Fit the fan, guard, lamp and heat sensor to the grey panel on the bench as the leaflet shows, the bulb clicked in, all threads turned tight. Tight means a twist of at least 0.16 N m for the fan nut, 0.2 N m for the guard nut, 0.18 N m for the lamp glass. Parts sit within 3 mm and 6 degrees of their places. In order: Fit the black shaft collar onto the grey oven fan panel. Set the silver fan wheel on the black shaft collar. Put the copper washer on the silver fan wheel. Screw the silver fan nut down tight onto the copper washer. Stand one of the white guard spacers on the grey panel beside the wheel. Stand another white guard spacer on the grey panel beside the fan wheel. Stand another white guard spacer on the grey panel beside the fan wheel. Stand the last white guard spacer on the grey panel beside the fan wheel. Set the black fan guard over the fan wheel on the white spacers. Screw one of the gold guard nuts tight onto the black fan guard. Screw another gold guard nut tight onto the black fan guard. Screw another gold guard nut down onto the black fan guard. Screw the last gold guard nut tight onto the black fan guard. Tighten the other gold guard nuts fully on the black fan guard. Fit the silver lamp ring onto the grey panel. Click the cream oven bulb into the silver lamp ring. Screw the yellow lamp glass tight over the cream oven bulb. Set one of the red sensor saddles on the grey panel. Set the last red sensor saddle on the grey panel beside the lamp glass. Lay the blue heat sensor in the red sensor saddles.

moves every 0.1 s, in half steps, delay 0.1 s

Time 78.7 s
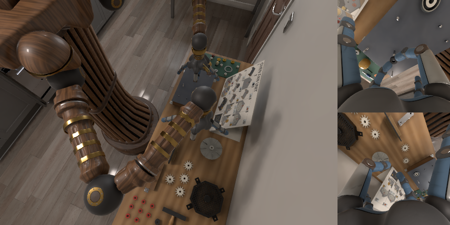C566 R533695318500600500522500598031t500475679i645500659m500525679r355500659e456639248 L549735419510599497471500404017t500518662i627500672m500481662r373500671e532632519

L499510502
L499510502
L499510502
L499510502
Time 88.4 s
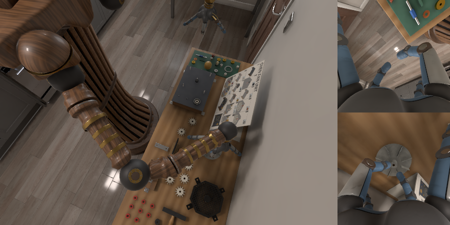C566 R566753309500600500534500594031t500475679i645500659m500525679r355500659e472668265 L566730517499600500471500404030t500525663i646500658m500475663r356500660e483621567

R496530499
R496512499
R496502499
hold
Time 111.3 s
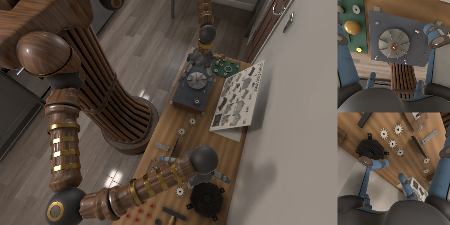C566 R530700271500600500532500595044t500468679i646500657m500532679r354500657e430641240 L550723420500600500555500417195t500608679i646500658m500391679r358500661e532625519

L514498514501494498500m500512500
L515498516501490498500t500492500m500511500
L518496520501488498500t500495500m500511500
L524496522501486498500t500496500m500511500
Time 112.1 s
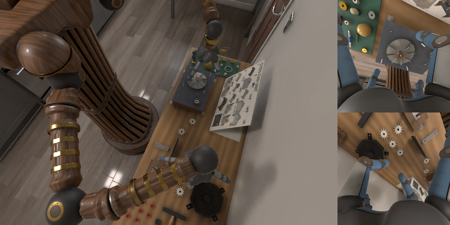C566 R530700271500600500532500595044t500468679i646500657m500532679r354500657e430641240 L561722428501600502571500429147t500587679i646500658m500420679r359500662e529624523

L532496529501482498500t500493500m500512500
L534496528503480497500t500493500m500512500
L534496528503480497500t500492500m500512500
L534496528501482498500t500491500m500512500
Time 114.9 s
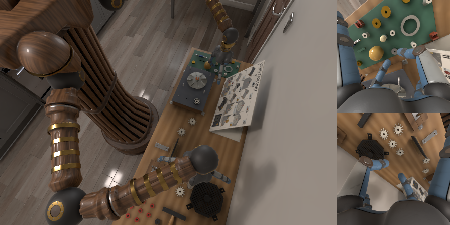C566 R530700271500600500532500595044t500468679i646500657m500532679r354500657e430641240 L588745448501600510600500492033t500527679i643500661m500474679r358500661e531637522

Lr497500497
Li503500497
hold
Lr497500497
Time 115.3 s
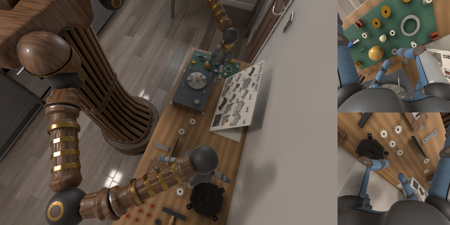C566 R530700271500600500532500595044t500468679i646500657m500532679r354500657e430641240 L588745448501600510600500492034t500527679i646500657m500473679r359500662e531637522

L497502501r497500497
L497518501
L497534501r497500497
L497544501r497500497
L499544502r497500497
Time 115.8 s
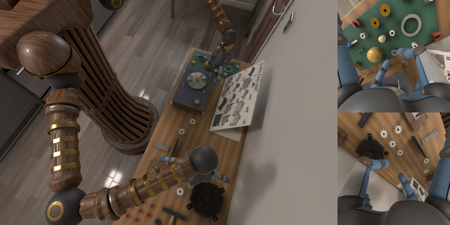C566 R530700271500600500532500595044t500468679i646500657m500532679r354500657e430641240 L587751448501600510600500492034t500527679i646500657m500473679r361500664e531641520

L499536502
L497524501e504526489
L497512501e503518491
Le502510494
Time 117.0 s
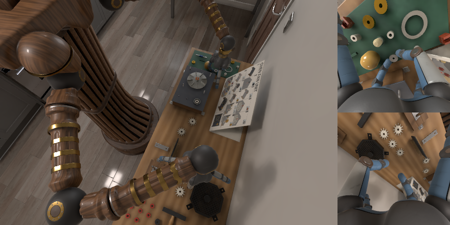C566 R530700271500600500532500595044t500468679i646500657m500532679r354500657e430641240 L587758448501600510600500492023t500521680i646500657m500478680r359500662e532645520

Lt500495496i494500505m500509494r498500498
Lt500491495i493500506m500512492r503500502
Li492500506m500511494r506500505
Li492500506r506500505
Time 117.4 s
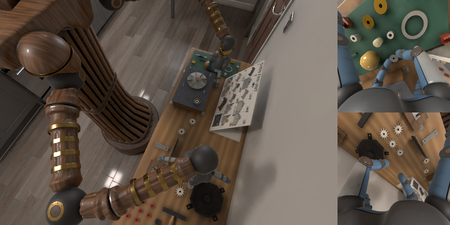C566 R530700271500600500532500595044t500468679i646500657m500532679r354500657e430641240 L588758448501600510600500492021t500521678i642500661m500480678r362500664e532645520

Li492500506r504500503
Li492500505r503500502
L499494502i492500505r503500502
L499476502i492500505
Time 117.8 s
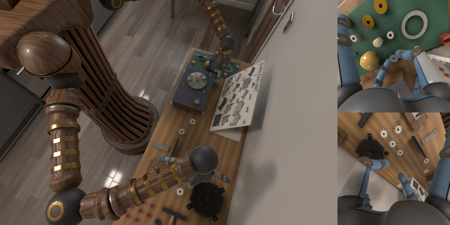C566 R530700271500600500532500595044t500468679i646500657m500532679r354500657e430641240 L588758448501600510600500492021t500520678i631500669m500480678r369500670e532645520

L496452500i492500505r502500501
L491422497i491500505r502500501
L483402489i491500504r502500501
L464400476i493500503r504500502
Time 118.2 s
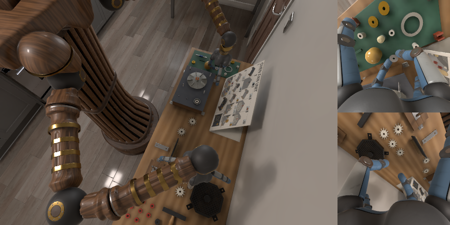C566 R530700271500600500532500595044t500468679i646500657m500532679r354500657e430641240 L587746447501600510600499492021t500520678i622500674m500480678r372500671e531636522

L446410461
L432428449i498500501r504500502
L418448440r504500502
L411462435
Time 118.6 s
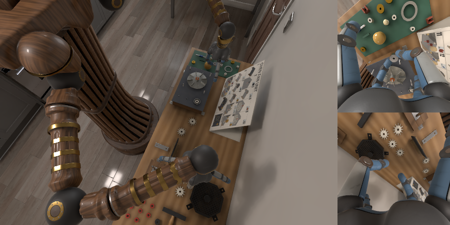C566 R530700271500600500532500595044t500468679i646500657m500532679r354500657e430641240 L574728438502600510600499492021t500520678i616500676m500480678r376500674e531625521

L409474434r504500502
L414488438
L422504445r503500501e521518461
L444526462e518530468
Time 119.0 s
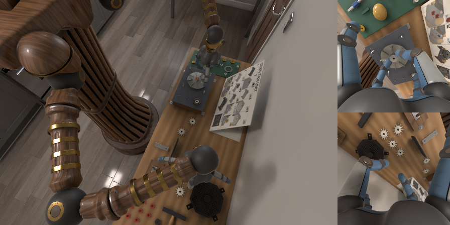C566 R530700271500600500532500595044t500468679i646500657m500532679r354500657e430641240 L558723425502599510600499492021t500520678i616500677m500480678r380500675e533623516

L469542480m501510495r503500501
L485540494
L496528500
L497514501
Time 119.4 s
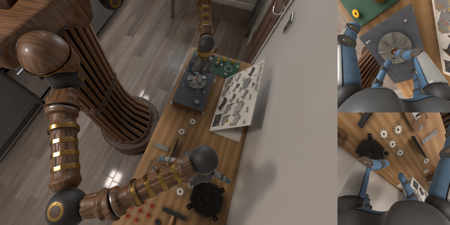C566 R530700271500600500532500595044t500468679i646500657m500532679r354500657e430640240 L550731419501599510600500492021t500520678i616500677m500480678r383500676e536628511

L497504501500500500500
hold
hold
L499500504
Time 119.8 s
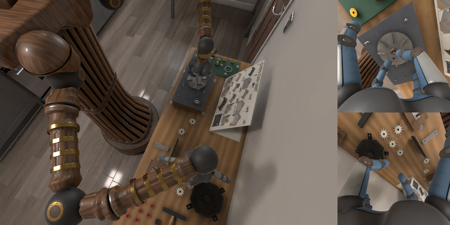C566 R530700271500600500532500595044t500468679i646500657m500532679r354500657e430640240 L550733419501599510600500492021t500520678i616500677m500480678r383500677e537630510

hold
hold
L499502504
L499508504
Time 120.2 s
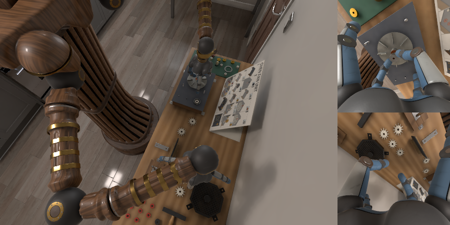C566 R530700271500600500532500595044t500468679i646500657m500532679r354500657e430640240 L550733419501599510600500492021t500520678i616500677m500480678r383500677e536630510

L499510504
L499510504
L499510502
L497510501
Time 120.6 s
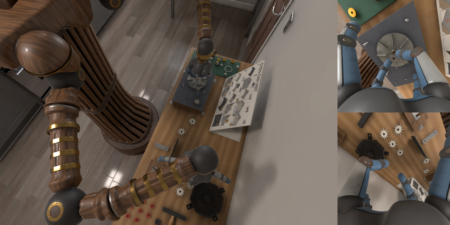C566 R530700271500600500532500595044t500468679i646500657m500532679r354500657e430640240 L550736419501599510600500492020t500520678i616500677m500480678r383500677e537632510

hold
L499498502
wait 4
L497500503
Lt500494497m500509496r501500500
Lt500497499m500504499
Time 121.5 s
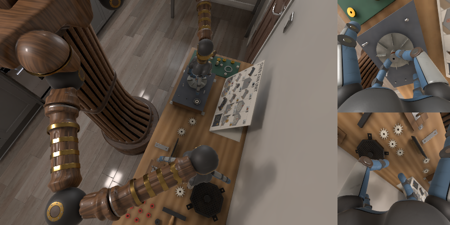C566 R530700271500600500532500595044t500468679i646500657m500532679r354500657e430640240 L550736419501599510600500492020t500520678i616500677m500480678r384500677e537632510

Lt500501500m500499500r499500500
Lm500499500r499500500
Lt500502500m500498500
Lm500498500
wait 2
L499498502
L512498496496500500500
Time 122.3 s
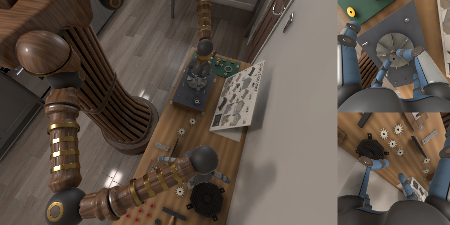C566 R530700271500600500532500595044t500468679i646500657m500532679r354500657e430640240 L550736419501599510600500492026t500523679i616500677m500477679r383500677e537632510

L526496488493500502500i504500498r497500498
L524496494491500501500t500501500i510500495m499501499r491500495
L513498505490500498500
L509500521490500498500m496511496
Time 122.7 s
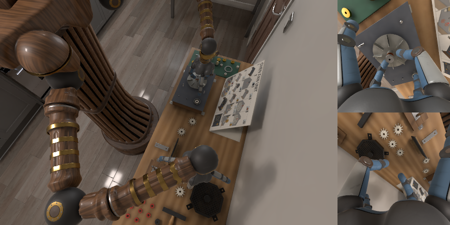C566 R530700271500600500532500595044t500468679i646500657m500532679r354500657e430640240 L553735418500600505600501492037t500523679i623500673m502466682r377500673e535633513

L510502531490500498500m497514495
L511502534m499516494
L510500531m502518493
L475500521498500499500m501517492r499500500
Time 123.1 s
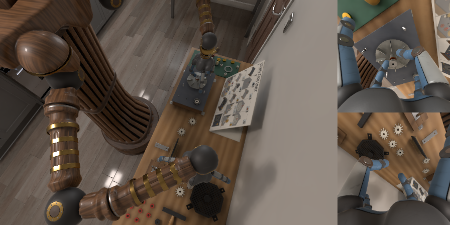C566 R530700271500600500532500595044t500468679i646500657m500532679r354500657e430640240 L555736424500600500600500492030t500523679i626500672m500474679r374500672e532634521

L431500513m500512494
L434498501i508500495m500498501r492500496
L471498491t500501500i513500492m500493504r487500491
L496500482i515500490m500491504r487500490
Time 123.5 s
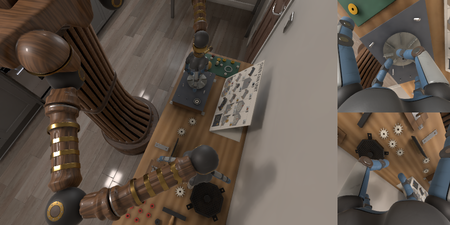C566 R530700271500600500532500595044t500468679i646500657m500532679r354500657e430640240 L545736424501600500600499492024t500524679i632500668m500481676r366500667e530633523

L504500472r495500496
L503498465m500497501r497500498
L495500462
L515500471499502502500t500493497
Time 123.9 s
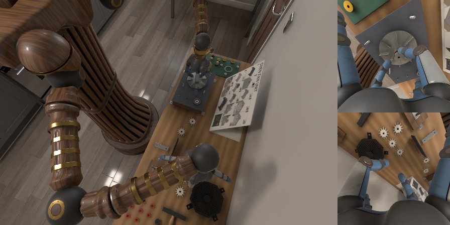C566 R531700272500600500532500595044t500468679i646500657m500532679r354500657e431640240 L547736420501600500600499493036t500531681i641500662m500476678r363500666e532634520

L544498484t500491496r495500496
L544498502i501500499
L520500514t500500501i502500498r495500495
L510500525i502500498r497500497
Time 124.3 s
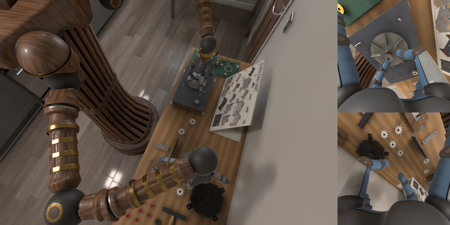C566 R530700270500600500532500595044t500468679i646500657m500532679r354500657e430640240 L553736417499600500600501492033t500523677i642500661m498470680r359500662e534634515

L509500533m504507498r497500497
L512502536m506509497r495500496
L512502532m506513496
L476500523m505515495
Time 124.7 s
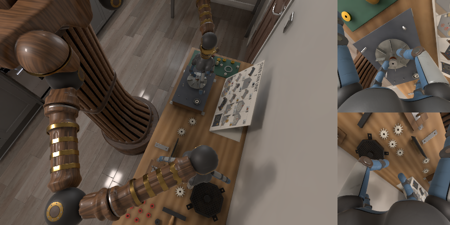C566 R530700271500600500532500595044t500468679i646500657m500532679r354500657e431640240 L555736424499600500600500492033t500524679i644500659m500472680r358500661e531634521

L431498515m503511496
L434498501i501500499m501500500
L469498491i502500499m498496501r498500498
L496500482m498495502
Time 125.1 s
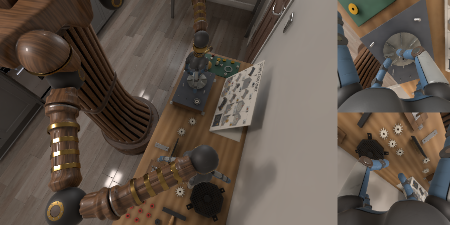C566 R530700271500600500532500595044t500468679i646500657m500532679r354500657e430640240 L545736425501600500600499492027t500525680i644500659m501479678r356500660e530633523

L504500472t500500499i501500499
L503498463r497500497
L497500463t500497498m500499500
L515500471t500493497
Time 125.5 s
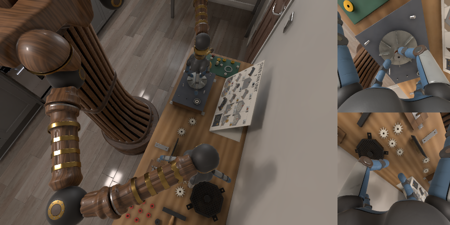C566 R531700272500600500532500595044t500468679i646500657m500532679r354500657e431640240 L547736420500600500600500493036t500531681i645500658m500476679r357500660e532633519

L544498484t500491496r496500496
L544498502
L520500514t500499500
L510500525t500501501
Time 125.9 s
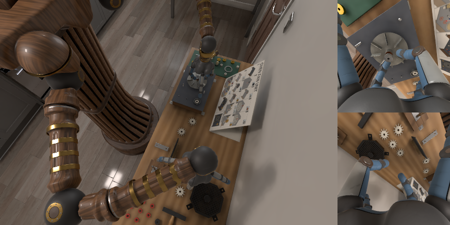C566 R530700271500600500532500595044t500468679i646500657m500532679r354500657e430640240 L553736417499600500600501492034t500523678i645500658m497470681r357500660e534634516

L510502531m504507497
L509502527t500501501m505509497
Lm506513496
L504500506m505515494
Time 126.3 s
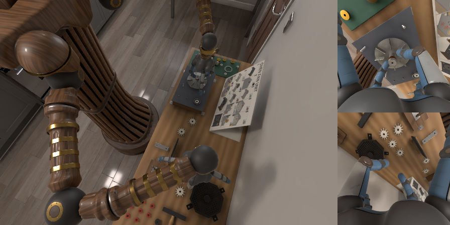C566 R530700271500600500532500595044t500468679i646500657m500532679r354500657e430640240 L554736422499600500600501492038t500524679i645500658m498467682r357500660e532634519

Lm504515494
Lm501515494
Lm498513495
L503498510m497510496
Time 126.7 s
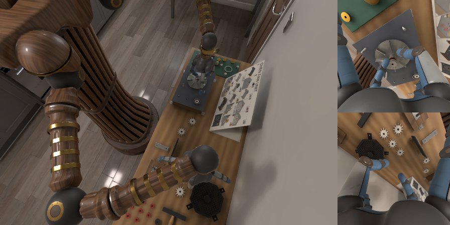C566 R530700271500600500532500595044t500468679i646500657m500532679r354500657e431640240 L554736422500600500600500492028t500525679i645500658m506477678r357500660e532634519

L504498518m497508496
L471498519m496505497
L429498514m496497501
L435498503m497493504
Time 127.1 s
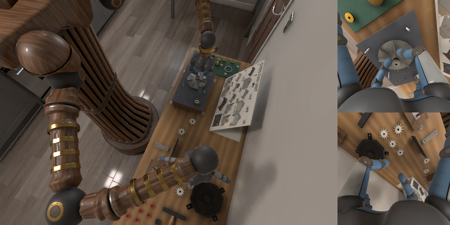C566 R530700271500600500532500595044t500468679i646500657m500532679r354500657e430640240 L548736425500600500600500492021t500525679i645500658m501484675r357500660e530633523

L471498491m499492504
L499500480
L504500472m500497501
L501500464t500499499
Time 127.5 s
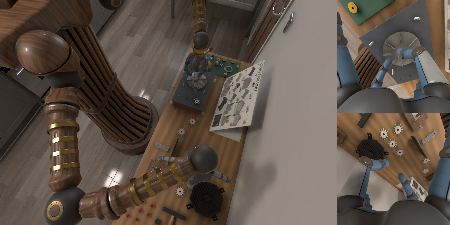C566 R530700272500600500532500595044t500468679i646500657m500532679r354500657e431640240 L546736423500600501600500493031t500527680i645500658m500476679r357500660e531633521

L495498462t500497498
L515498471t500493497
L546498485t500490496
L547498500
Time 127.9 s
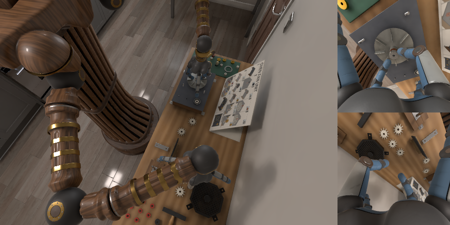C566 R530700271500600500532500595044t500468679i646500657m500532679r354500657e430640240 L551736417500600500600500492029t500524679i645500658m500475679r357500660e534634515

L521500512t500499500
L510500525t500502501e493508512
L509502533m504507497
L512502536m506510496
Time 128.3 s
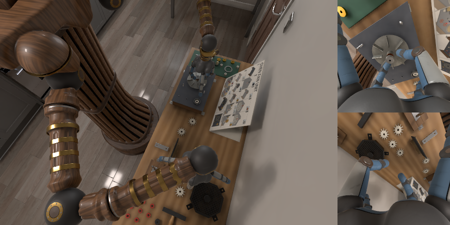C566 R530700271500600500532500595044t500468679i646500657m500532679r354500657e430640240 L553736420499600500600501492038t500524679i645500658m494466682r357500660e533635518

L511500534m506513495
L475498523m505515494
L431498513
L435498502m500500501
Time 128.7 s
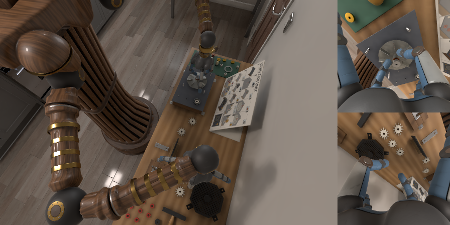C566 R530700271500600500532500595044t500468679i646500657m500532679r354500657e431640240 L551736425500600500600500492026t500525679i645500658m501479677r357500660e531634522

L471498491m498496502
L496500482
L504500472m499497501
L501500464
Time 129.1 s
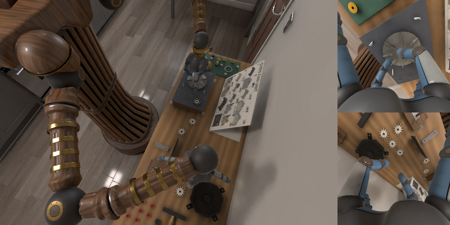C566 R530700272500600500532500595044t500468679i646500657m500532679r354500657e431640240 L546736423501600500600500494032t500528680i645500658m500476678r357500660e531634521

L495500462t500496499
L515500471t500493497
L546500485t500490496
L545498504
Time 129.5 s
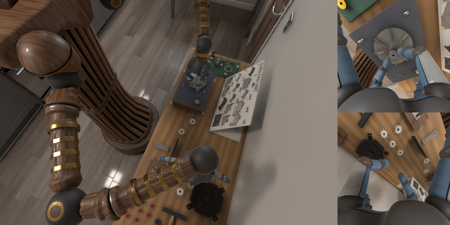C566 R530700271500600500532500595044t500468679i646500657m500532679r354500657e430640240 L549736417500600500600500492030t500525679i645500658m500476679r357500660e534635516

L520500514t500499500
L510500525t500502501
L509500533m505507498
L512500536m506509497
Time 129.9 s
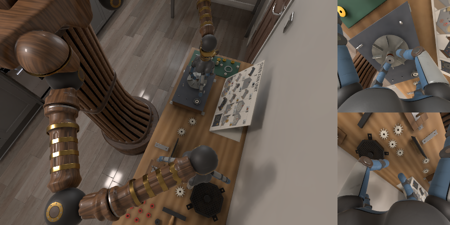C566 R530700271500600500532500595044t500468679i646500657m500532679r354500657e430640240 L553736419499600500600501492037t500523678i645500658m493467681r357500660e534635517

L511502534m507513495
L475500523m505515494
L429498512m503511495
L435498502m501500500
